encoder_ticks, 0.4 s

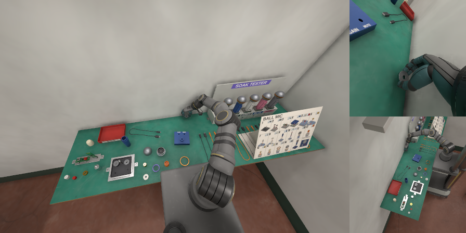R joints 39 79 44 56 -7 53 -93, 593 -62 818, 3 -1 -100, 35 93 0, 27, tips 13 19 105, 20 58 105, 5 58 106. Torso joints 590. Base. Camera 15 144 1557, 62 -12 -78, -18 -98 0
2490,2949,2545,2681,1965,2646,992,27,13,19,105,20,58,105,5,58,106,590,0,0,2048

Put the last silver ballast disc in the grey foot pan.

2617,2728,2553,3154,2017,2316,1130,12,13,24,103,20,54,104,5,55,104,591,0,0,2048
